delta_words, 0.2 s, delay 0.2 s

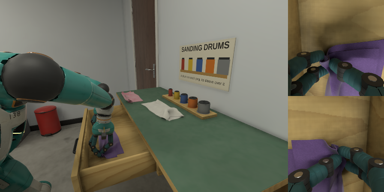R -204 396 505, -16 98 -7, -92 -18 -34, 0, tips 0 0 144, 12 11 148, -12 20 145. L -275 398 723, -15 99 -6, 93 16 34, 1, tips 0 -2 143, 12 -24 145, -12 -15 148. Base. Camera 1160, -1 28 96, 100 5 0

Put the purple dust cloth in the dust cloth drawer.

R left 2 down 4 near 1 tipaway 0 open 1t500514493i500481492m500496499 L left 1 down 4 close 1t500488493i500505499m500519492 B500500500
